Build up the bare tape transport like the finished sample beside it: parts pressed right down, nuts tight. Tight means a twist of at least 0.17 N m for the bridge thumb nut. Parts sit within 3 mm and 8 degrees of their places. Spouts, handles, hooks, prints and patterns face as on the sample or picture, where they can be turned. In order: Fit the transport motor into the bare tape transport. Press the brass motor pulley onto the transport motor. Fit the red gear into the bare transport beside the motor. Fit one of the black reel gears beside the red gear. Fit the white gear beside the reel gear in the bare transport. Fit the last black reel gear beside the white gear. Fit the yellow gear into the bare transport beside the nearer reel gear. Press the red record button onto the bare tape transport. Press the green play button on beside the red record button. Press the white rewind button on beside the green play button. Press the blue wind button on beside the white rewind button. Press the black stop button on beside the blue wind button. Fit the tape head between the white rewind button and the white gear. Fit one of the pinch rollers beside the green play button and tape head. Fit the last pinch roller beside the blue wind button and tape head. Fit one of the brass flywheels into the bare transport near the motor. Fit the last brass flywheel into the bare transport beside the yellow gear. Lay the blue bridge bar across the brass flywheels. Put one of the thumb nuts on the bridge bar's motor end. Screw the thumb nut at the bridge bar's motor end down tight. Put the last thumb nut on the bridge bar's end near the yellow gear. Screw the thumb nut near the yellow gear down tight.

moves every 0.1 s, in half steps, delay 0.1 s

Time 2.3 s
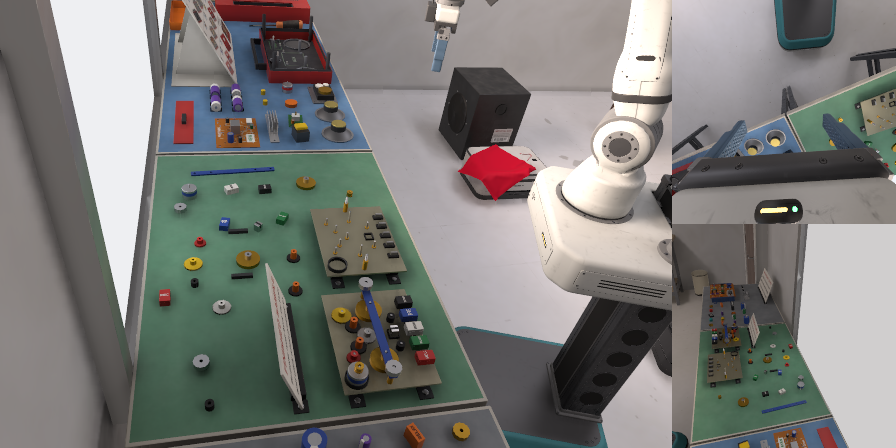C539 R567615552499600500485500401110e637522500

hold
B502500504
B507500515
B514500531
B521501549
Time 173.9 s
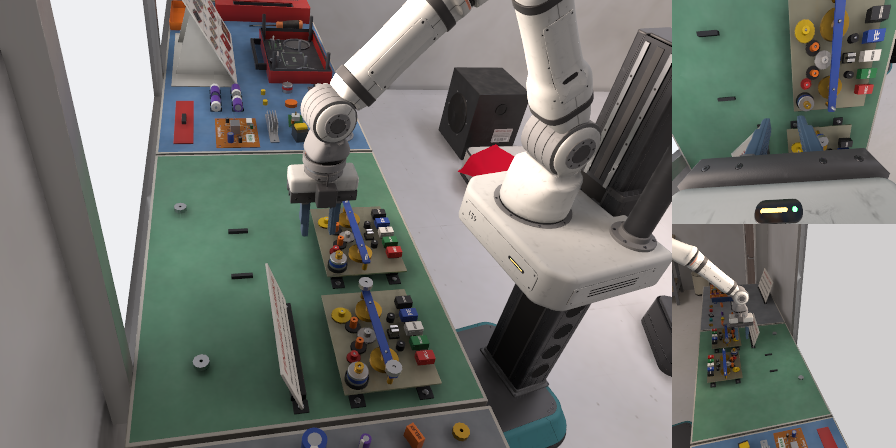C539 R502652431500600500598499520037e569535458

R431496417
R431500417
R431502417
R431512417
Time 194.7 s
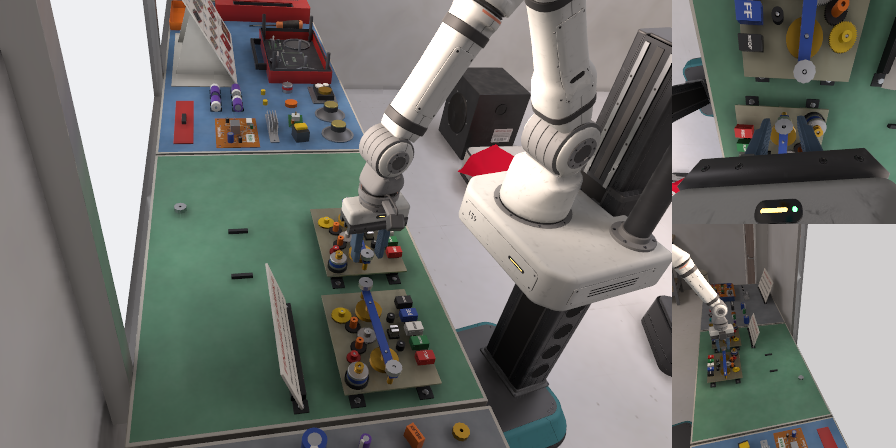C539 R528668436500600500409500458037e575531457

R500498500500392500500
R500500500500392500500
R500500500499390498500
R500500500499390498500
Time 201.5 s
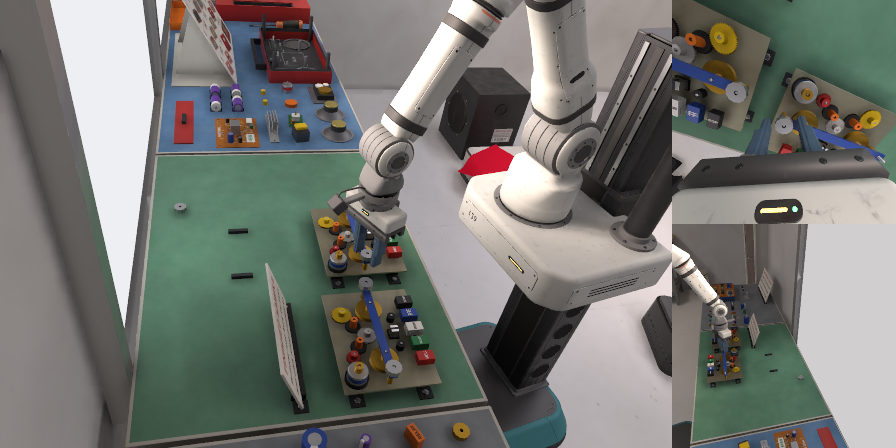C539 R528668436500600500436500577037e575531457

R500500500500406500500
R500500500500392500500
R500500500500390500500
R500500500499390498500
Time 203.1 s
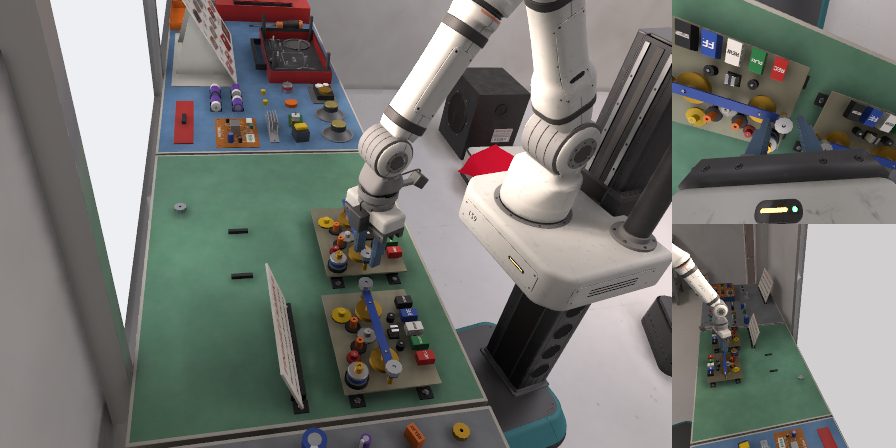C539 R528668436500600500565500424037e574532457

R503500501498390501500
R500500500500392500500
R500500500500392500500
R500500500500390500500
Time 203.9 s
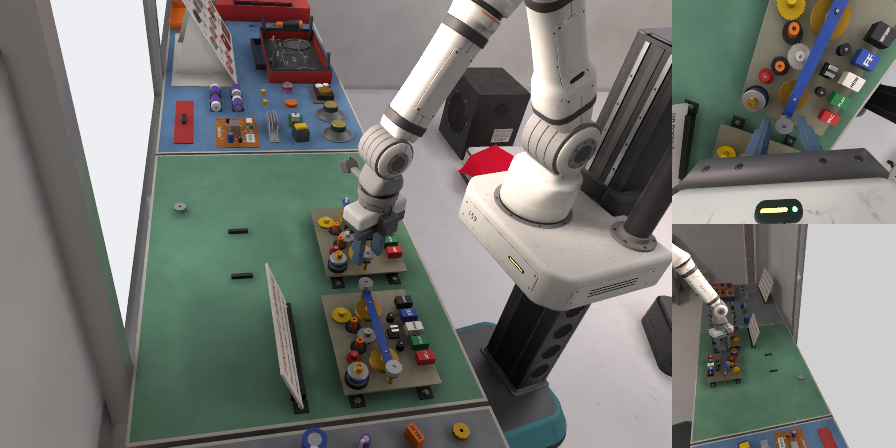C539 R528668436501600501570499571037e574532457

R500498500498392501500
R501500502499390498500
R500500500499406498500
R500500500500450500500
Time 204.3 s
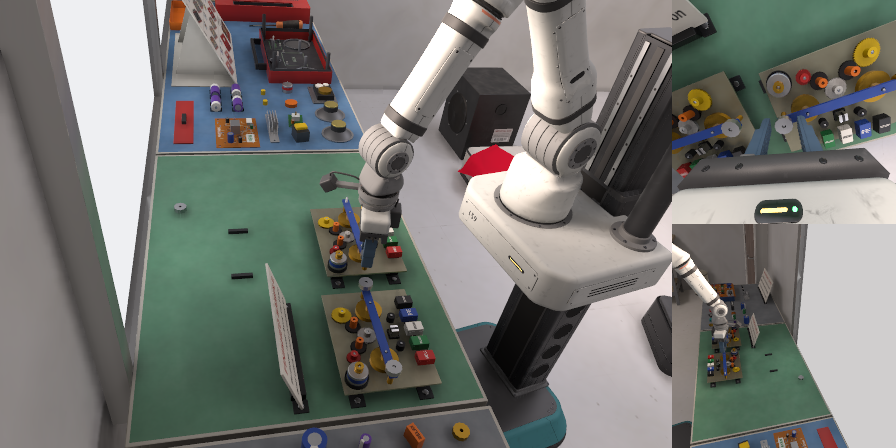C539 R528668436500600500497500600037e574532457

hold
hold
R500500500500500500463
hold
hold
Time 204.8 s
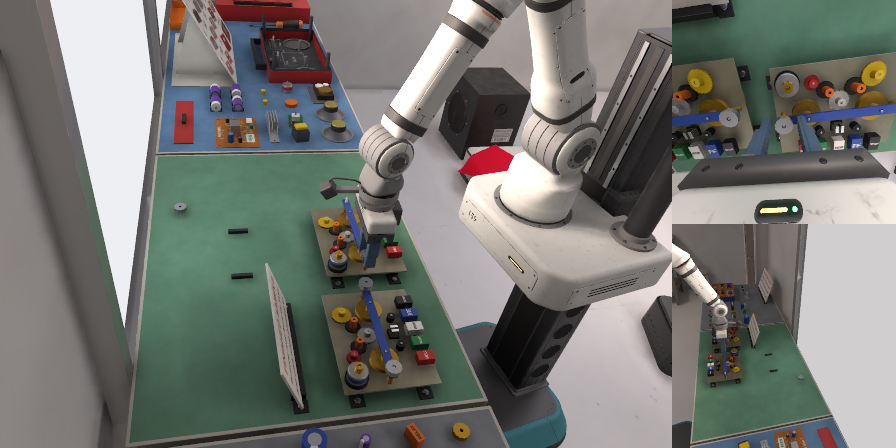C539 R528668436500600501484499599036e574532457

hold
hold
hold
R500500500500518500500
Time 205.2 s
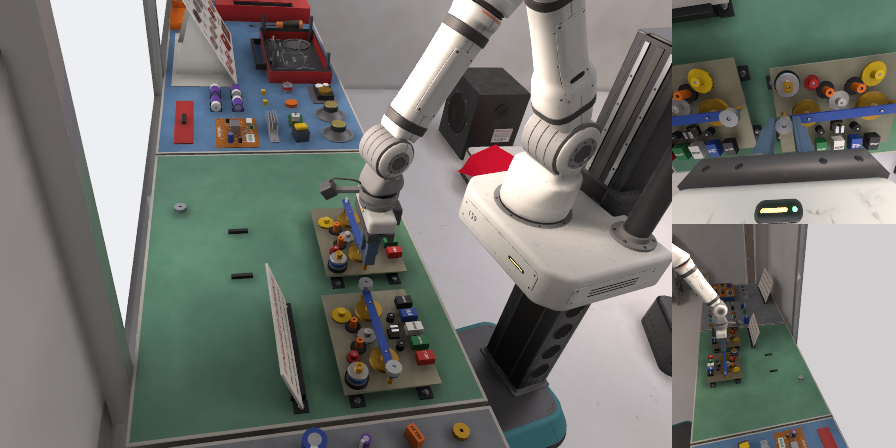C539 R528668436500600501484499599023e574532457

R500500500500560500500
R500500500500594500500
R500500500501606502500
R500500500501608502500
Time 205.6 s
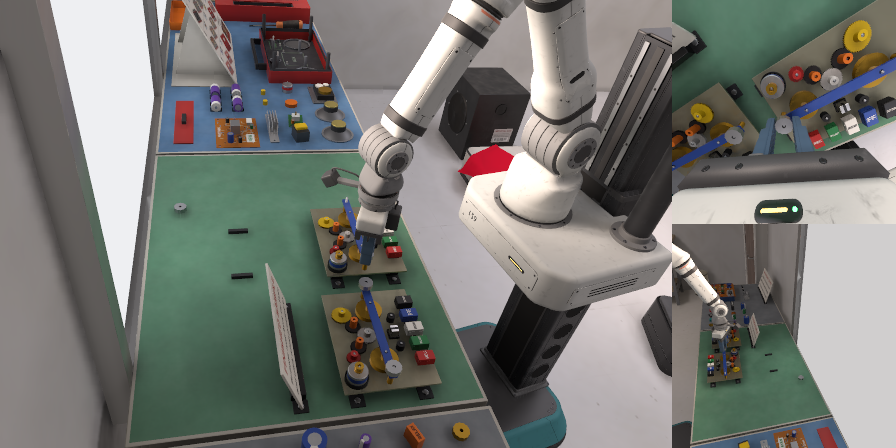C539 R528668436500600500533500594023e574532457

R500500500501610502500
R500500500502610499500
R500500500502610499500
R500500500502610499500
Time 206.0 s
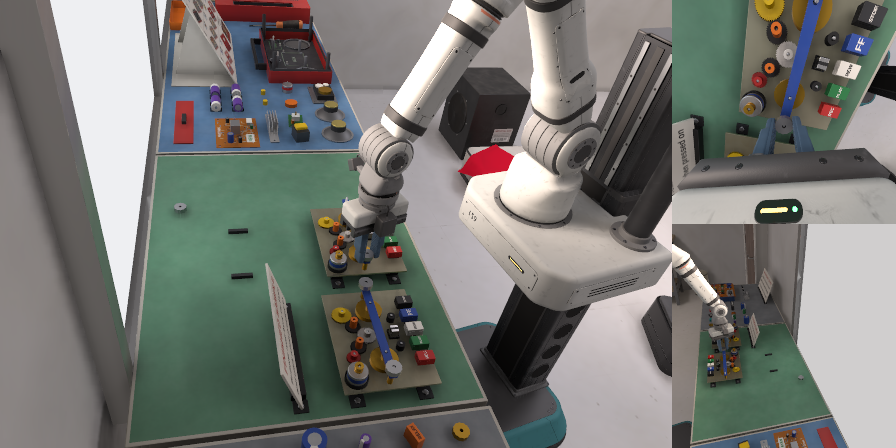C539 R528668436500600500592500540023e574532457

R500500500502610499500
R500500500502610499500
R500500500502608499500
R500500500502608499500
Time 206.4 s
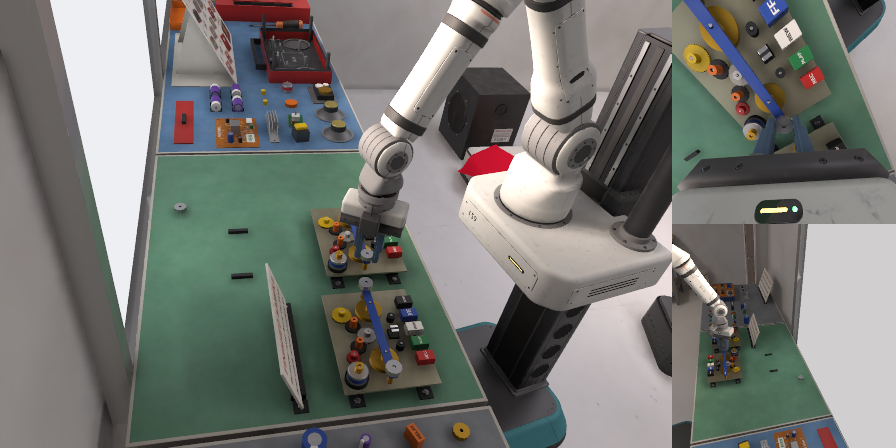C539 R528668436500600499592500460023e574532457

R500500500502610499500
R500500500502610499500
R500500500503610501500
R500500500503610501500
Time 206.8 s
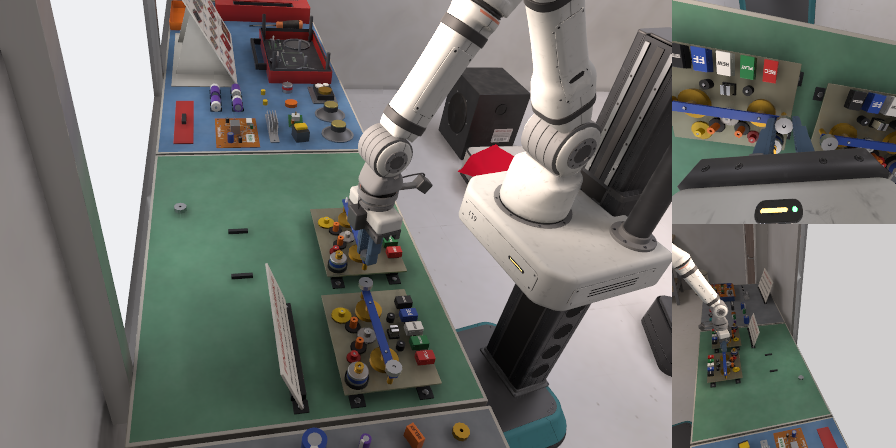C539 R528668436501600499533499406023e574532457

R500500500501610502500
R500500500501610502500
R500500500503608501500
R500500500502608499500
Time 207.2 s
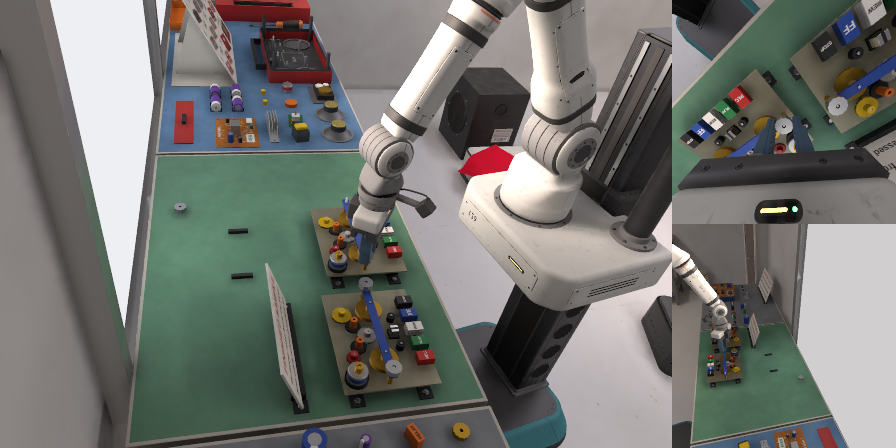C539 R528668436500600499453499412023e574531458

R500500500502610499500
R500500500502610499500
R500500500502610499500
R500500500502610499500
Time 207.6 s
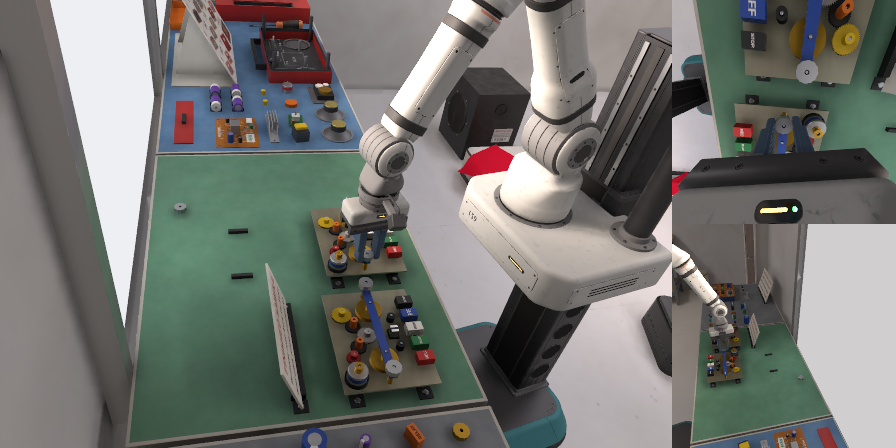C539 R528668436500600500403500474023e574532457

R500500500503610501500
R500500500503610501500
R500500500500610500500
R500500500501592502500
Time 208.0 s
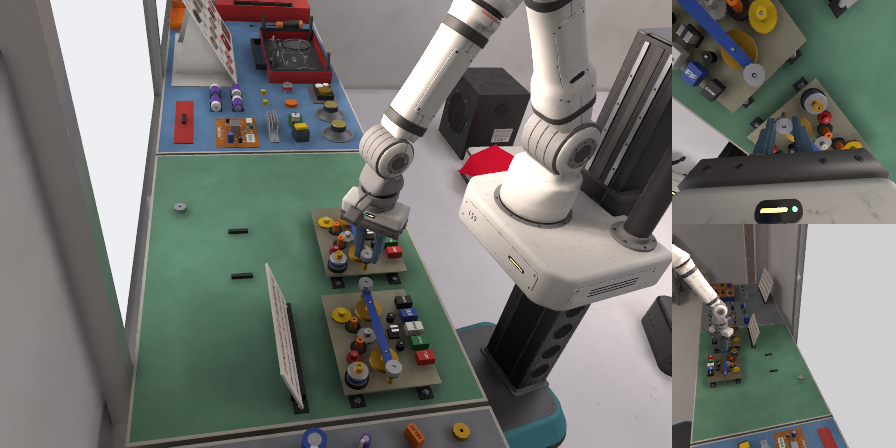C539 R528668436500600500415500553023e574532457

R500500500501550502500
hold
hold
R500500500500500500500
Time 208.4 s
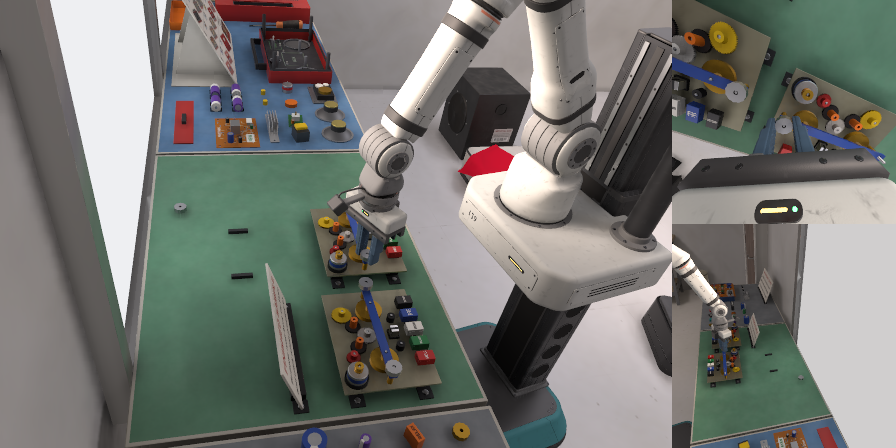C539 R528668436500600500437500578023e574532457

hold
R500500500500500500514
hold
hold
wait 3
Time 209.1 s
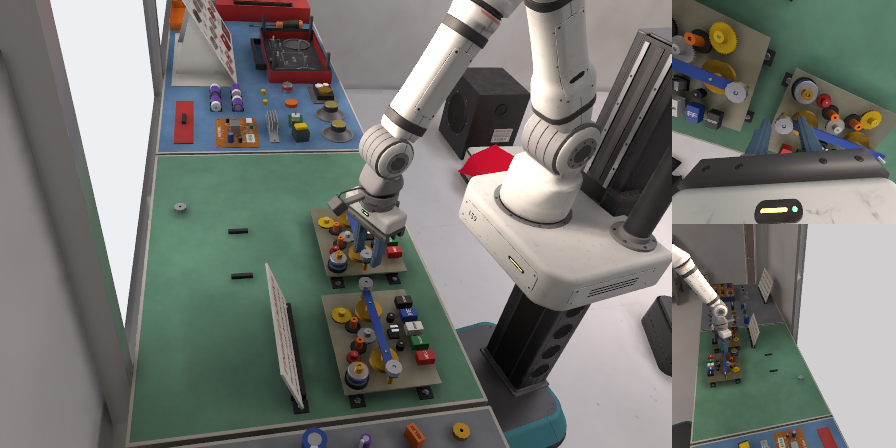C539 R528668436500600500437500578037e574532457

R500498500500484500500
R500498500500446500500
R500500500500412500500
R500500500500400500500
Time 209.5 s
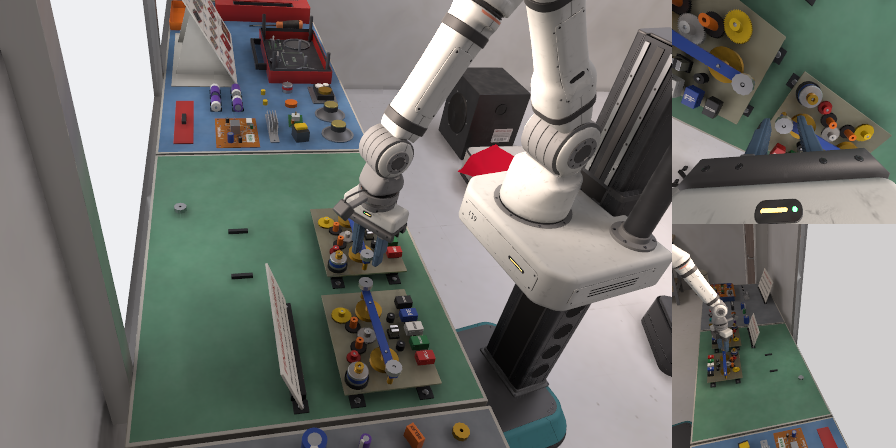C539 R528668436500600500418500558037e574532457

R500500500500400500500
R500500500497400499500
R500500500497398499500
R500500500500398500500
